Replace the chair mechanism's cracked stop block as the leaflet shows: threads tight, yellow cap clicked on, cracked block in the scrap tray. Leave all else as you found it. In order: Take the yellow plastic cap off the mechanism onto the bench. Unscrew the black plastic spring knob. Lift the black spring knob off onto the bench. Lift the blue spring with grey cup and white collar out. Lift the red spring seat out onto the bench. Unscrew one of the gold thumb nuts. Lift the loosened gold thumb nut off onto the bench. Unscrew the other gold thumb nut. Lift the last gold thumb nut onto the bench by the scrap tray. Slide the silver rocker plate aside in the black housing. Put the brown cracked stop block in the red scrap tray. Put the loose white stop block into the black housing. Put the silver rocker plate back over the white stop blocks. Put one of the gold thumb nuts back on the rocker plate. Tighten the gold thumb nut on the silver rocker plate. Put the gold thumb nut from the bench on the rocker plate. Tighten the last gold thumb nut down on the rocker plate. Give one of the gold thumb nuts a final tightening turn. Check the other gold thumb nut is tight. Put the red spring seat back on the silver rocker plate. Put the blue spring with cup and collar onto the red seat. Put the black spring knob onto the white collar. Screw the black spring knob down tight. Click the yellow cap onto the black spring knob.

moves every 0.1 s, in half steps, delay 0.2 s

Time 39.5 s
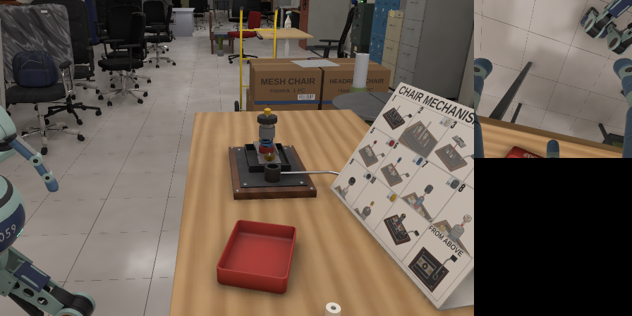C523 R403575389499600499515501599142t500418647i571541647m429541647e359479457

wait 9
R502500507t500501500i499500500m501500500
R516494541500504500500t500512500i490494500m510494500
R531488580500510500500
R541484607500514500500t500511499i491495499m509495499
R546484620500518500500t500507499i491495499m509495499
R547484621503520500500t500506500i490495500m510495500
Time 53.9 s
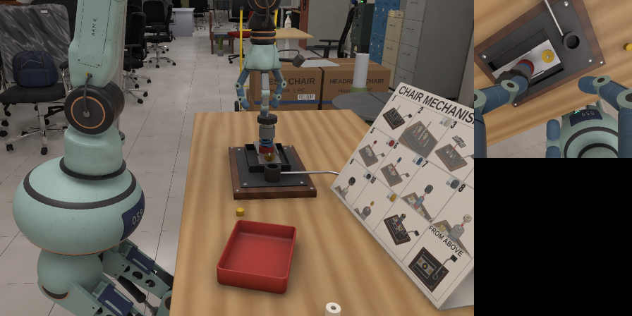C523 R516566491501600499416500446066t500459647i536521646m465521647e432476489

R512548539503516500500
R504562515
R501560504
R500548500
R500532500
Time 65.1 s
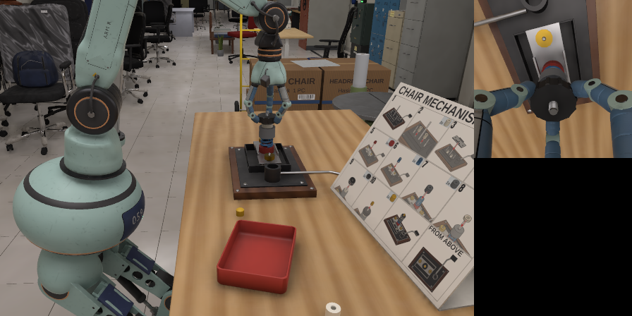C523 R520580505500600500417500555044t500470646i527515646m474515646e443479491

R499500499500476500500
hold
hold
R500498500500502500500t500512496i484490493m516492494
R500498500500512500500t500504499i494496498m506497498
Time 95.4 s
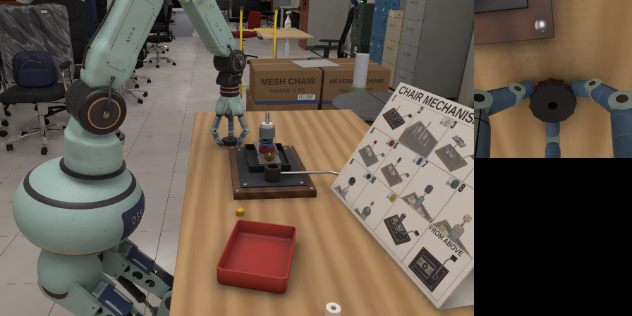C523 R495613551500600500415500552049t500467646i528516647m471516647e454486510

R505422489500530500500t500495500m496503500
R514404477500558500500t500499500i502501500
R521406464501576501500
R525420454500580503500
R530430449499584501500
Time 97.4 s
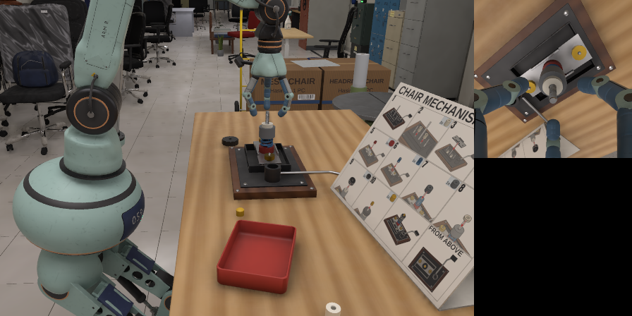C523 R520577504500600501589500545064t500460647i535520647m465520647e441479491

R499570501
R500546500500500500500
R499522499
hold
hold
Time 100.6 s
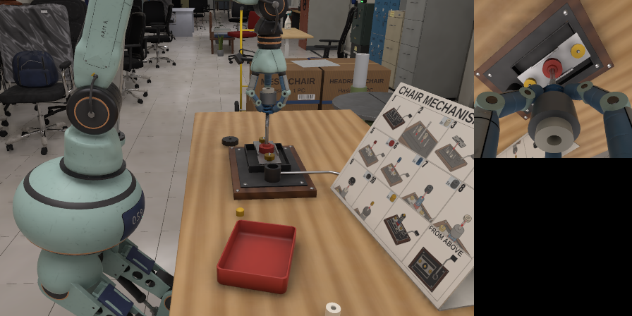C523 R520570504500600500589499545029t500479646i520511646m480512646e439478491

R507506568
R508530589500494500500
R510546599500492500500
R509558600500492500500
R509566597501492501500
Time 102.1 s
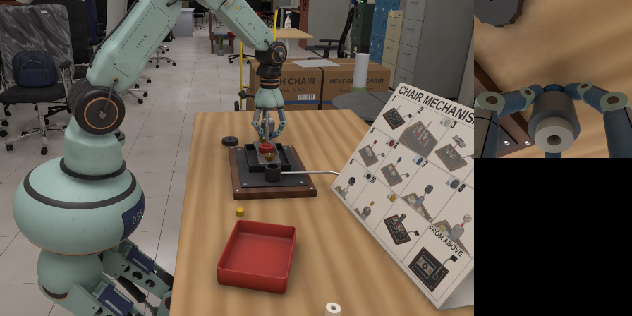C523 R525609553500600500581501558029t500479646i520511646m480512646e467495514

hold
R501502499
hold
hold
R500500500
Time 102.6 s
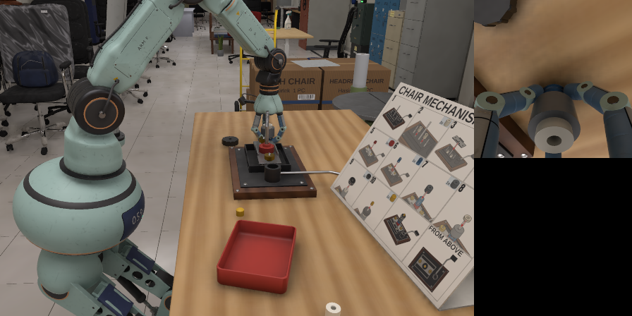C523 R525613553500600500581500558029t500479646i520511646m480512646e468496514

hold
hold
Ri480489489m517487490
hold
hold
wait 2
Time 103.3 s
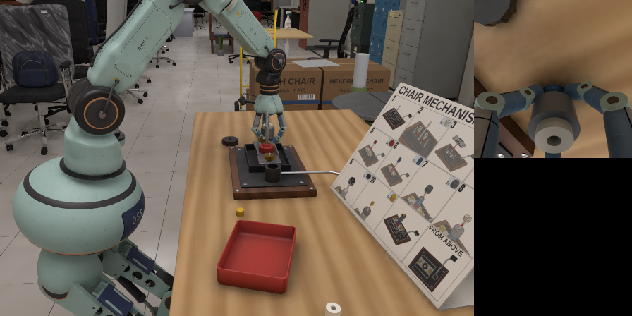C523 R525613553500600500581500558029t500479646i520511646m480512646e468496514

Rt500515493i481489490m517489491
R500502500t500507497i491494496m509494496
R500502500500498500500t500499500i500500501m500500501
R500502500500496500500t500498500i502501500m498501500
Rt500496500i503502500m496502500
R500504500500498500500t500488500i510506499m490506499
R500498500t500484500i513508500m487508500
R500476500500498500500t500489500i510506500m491505500
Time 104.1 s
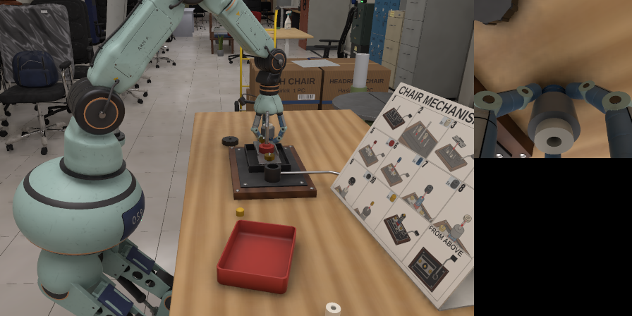C523 R525613553500600500580500560036t500475646i522513647m477513646e468496514

R500448500i505503500m496502500
R499422499i501500500
R500408497500506500500
R504402484500534506500
R508406469500566514500
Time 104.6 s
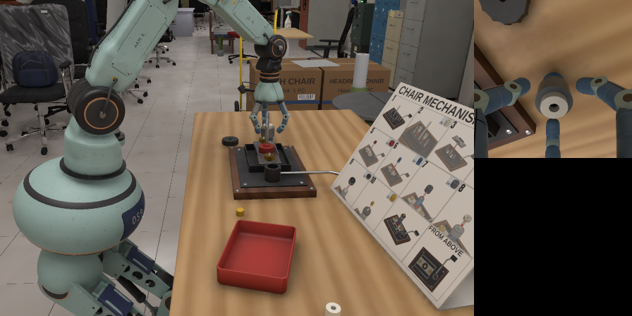C523 R525600552500600500580500560060t500462646i533519646m467519646e464493512

R512422450499582518500
R513440438496584518500
R513456432493584518500
R513466432490584519500
R513474435488582519500
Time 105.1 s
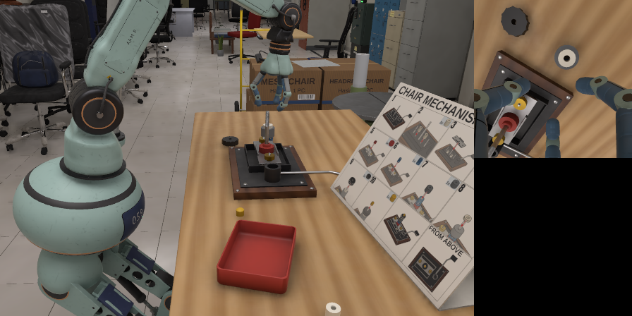C523 R527579540489599503599511500060t500462646i533519646m467519646e459488505

R513478432486580520500
R512482428483582520500
R512488428482580521500
R512492425479580522500
R509496425476578522500
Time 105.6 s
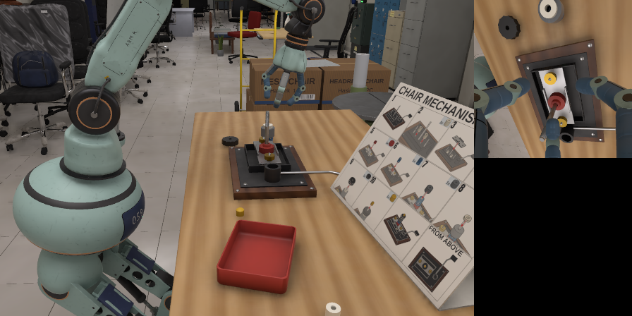C523 R529573522474596506567522429060t500462646i533519646m467519646e463490499

R507502418473580522500
R504512418473576522500
R495530431475566520500
R487544451476550516500
R480548475485530510500
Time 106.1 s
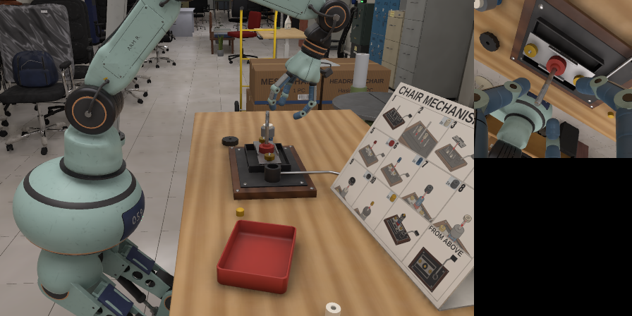C523 R531573500461591509498509400060t500462646i533519646m467519646e470495492

R479544496
R486526503
hold
hold
hold
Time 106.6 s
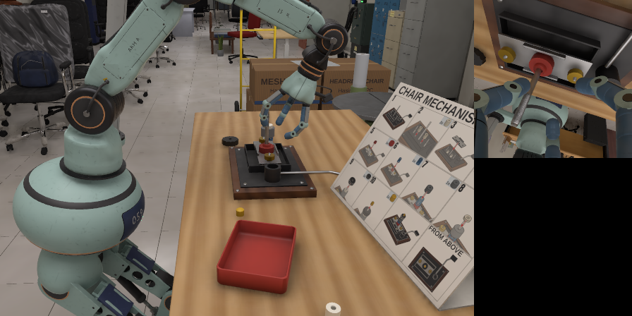C523 R526583496457590509479500402060t500462646i533519646m467519646e472496490

Rt500485501i496498502m504498502
hold
Rt500485500
Rt500487499i496498501m504498501
Ri496498501m504498501
Ri496498501m504498501
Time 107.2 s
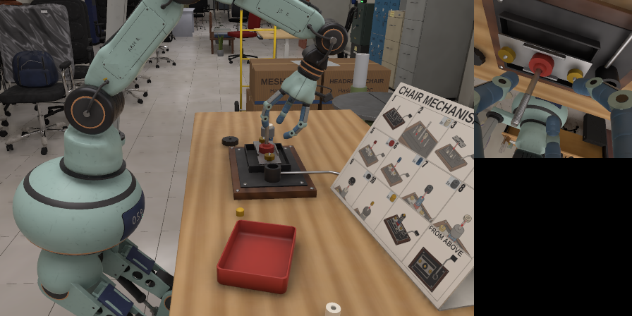C523 R526583496457590509479500402065t500446647i530517648m470517648e472496490

Ri496498501m504498501
Ri495497501m504497501
Ri494497500m505497500
Ri493496499m506496500
Ri493496498m507496499
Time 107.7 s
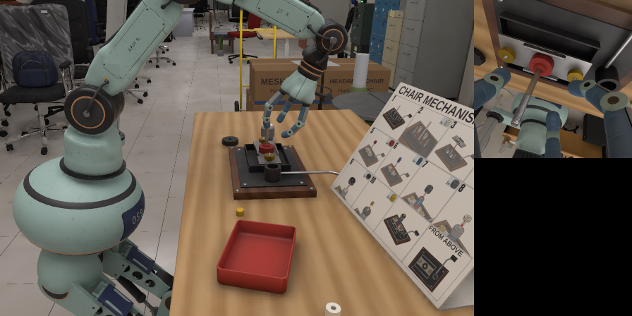C523 R526583496457590509479500402062t500439646i524514650m476514650e472496490

Ri493496498m507496499
R497504500i493496498m507496498
R487518502i494496499m507496498
R476534505i494496499m507496498
R472544506i494496498m507496498
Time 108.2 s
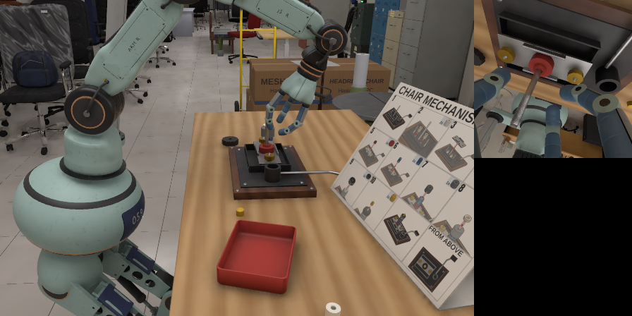C523 R526584496457590509479500402047t500439646i514508648m485508648e472496490

R472550506i494496498m507496498
R480550503
R490544502
R496532501
R499518501i498500499m501500499
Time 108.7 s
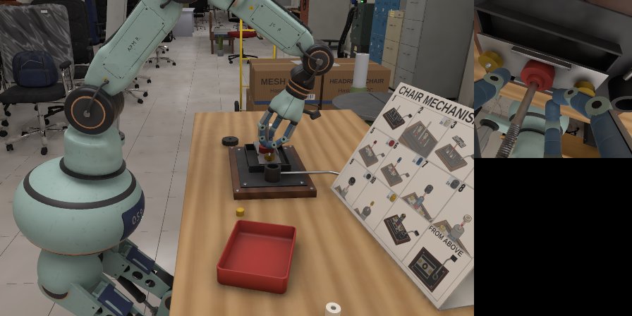C523 R520596497457590509479500402035t500439646i507503646m493503646e472496490

R500510500
hold
R499500499
hold
Rt500509500i497499501m503499501
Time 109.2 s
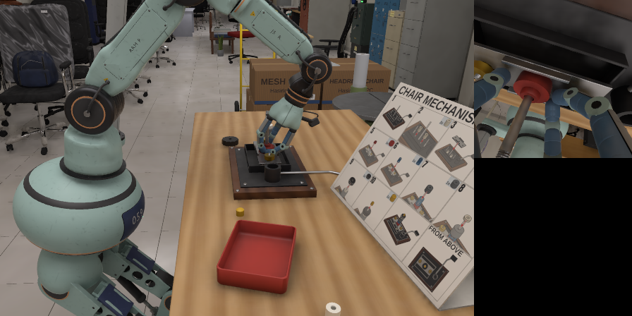C523 R519600497457590509479500402035t500439646i507503646m493503646e473497490

R500500503
R500500506t500508500
R500500506t500505500
R501500504t500505500i497499499m503499499
Rt500505500
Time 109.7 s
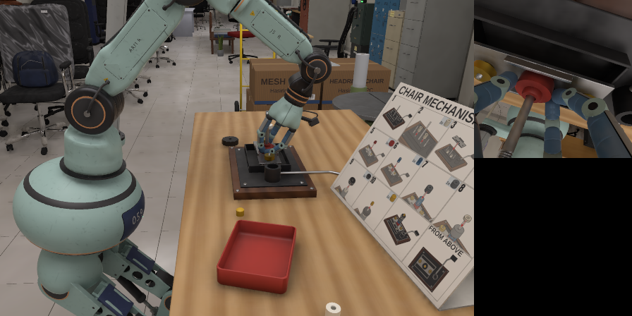C523 R519600498457590509479500402029t500447646i507503648m493503648e473497490

Rt500501500i496498498m504499498
Rt500504499i492496495m508496495
Rt500507499i488493492m512494492
Rt500509499i486493491m514493491
R500498500m513494492
R500488500t500509499i486493492
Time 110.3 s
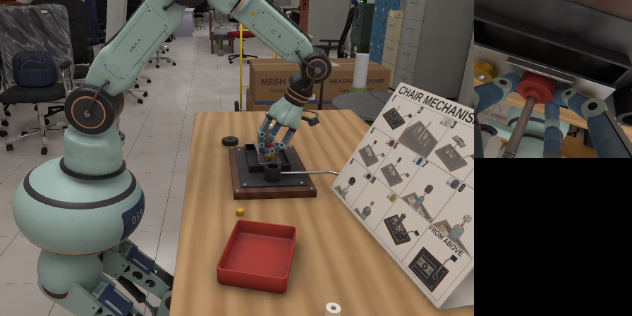C523 R519600498457590509479500402025t500450646i506502647m494502647e473497491

R500474500m513494492
R500446500
R500422500
R500412500
R500410500
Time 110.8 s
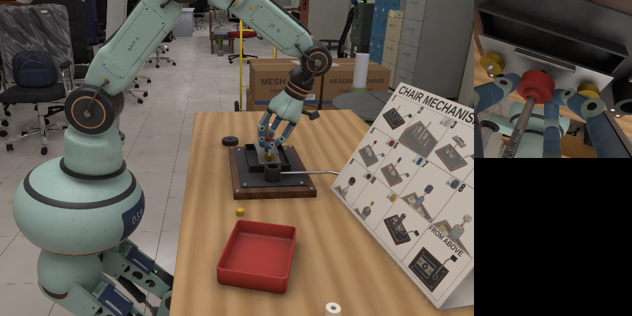C523 R519596498457590509479500402025t500451646i505502647m494501647e471495491

R500410500
R501414501
R504428507500502500500
R512450517500506500500
R529478542500512500500
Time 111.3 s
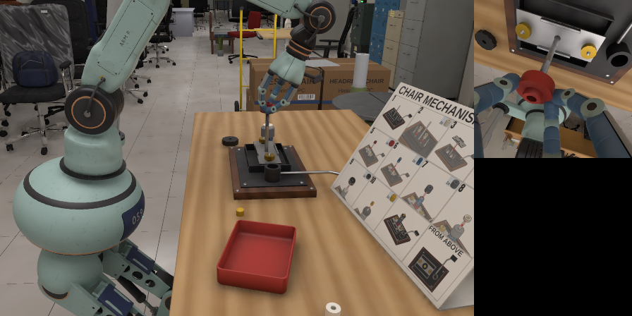C523 R519569498457590509479500402025t500451646i505502647m494501647e463489490

R548506566500518500500
R558530581499526499500
R564546590499534499500
R564558590500538497500
R562568585501540499500
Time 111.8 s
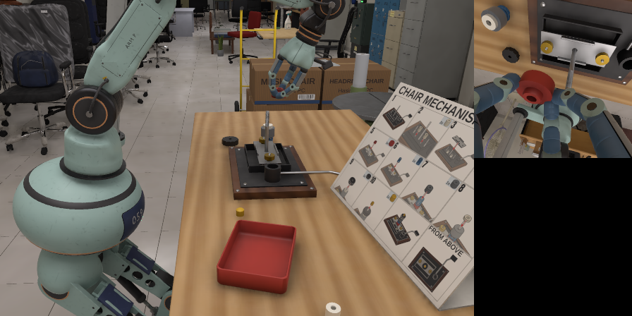C523 R527565509459590513469499405025t500451646i505502647m494501647e469493494

R558576578501538499500
R552584573503538500500
R546594564503538500500
R538602553503534500500
R525606535503526500500
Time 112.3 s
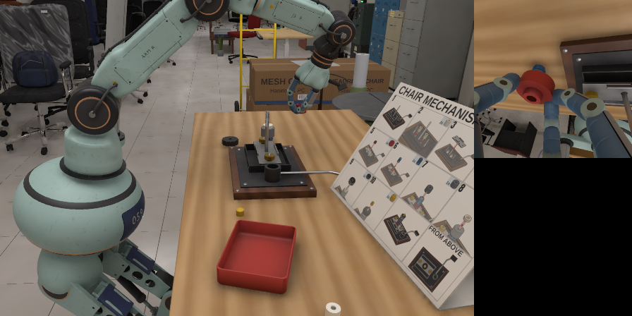C523 R545584534467591526436499423025t500451646i505502647m494501647e482507501

R514598517503518500500
R507572504501510499500
R503548500
R499528499
R499516499
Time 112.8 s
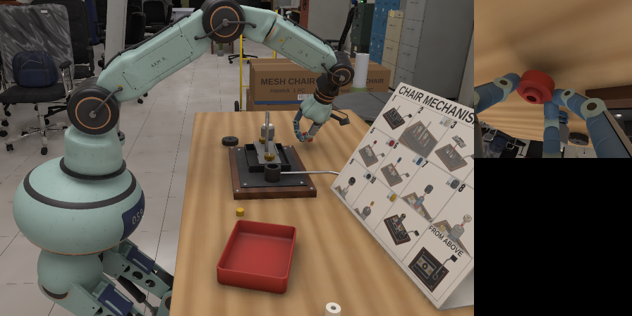C523 R551609543472590534422499438025t500451646i505502647m494501647e490519504

hold
R500502500
R500500500500502500500
hold
Rt500491500i502502500m499503500
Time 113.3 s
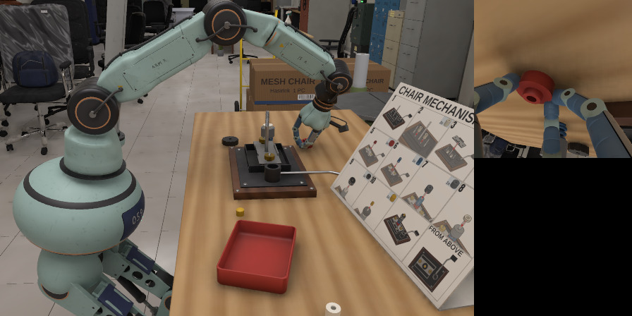C523 R551613543473590534422500438025t500451646i505502647m494501647e491520504

hold
Rt500491500
Rt500491499i500501499
Rt500494500
hold
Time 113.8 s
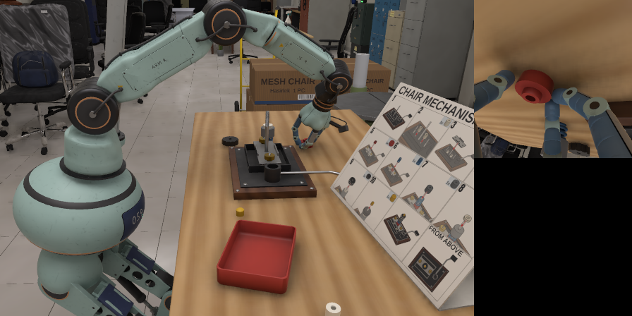C523 R551613543473590534421500439033t500443646i507503647m493503647e491520504

hold
Rt500498501
Rt500498500
Rt500497500
Rt500497500
hold
Rt500498500
R500496500t500514500i511507500m488507500
R500472500t500520500i515509500m485509500
